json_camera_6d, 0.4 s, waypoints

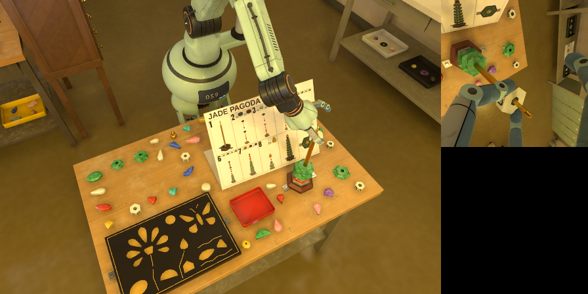R 286 -54 980, 58 36 74, 80 -5 -60, 69, tips 0 -7 145, 66 38 146, -37 24 149. Base. Camera 1029, -2 -61 -79
{"arm": {"position": [0.286, -0.054, 0.980], "rotation": [0.182, -0.933, 0.311, 0.798, -0.045, -0.601], "gripper": 0.069, "thumb": [0.000, -0.007, 0.145], "index": [0.066, 0.038, 0.146], "middle": [-0.037, 0.024, 0.149]}, "base": [0.000, 0.000, 0.000]}

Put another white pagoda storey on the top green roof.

{"arm": {"position": [0.287, -0.037, 1.000], "rotation": [0.183, -0.932, 0.312, 0.798, -0.044, -0.601], "gripper": 0.056, "thumb": [0.000, -0.013, 0.149], "index": [0.066, 0.038, 0.146], "middle": [-0.027, 0.015, 0.147]}, "base": [0.000, 0.000, 0.000]}
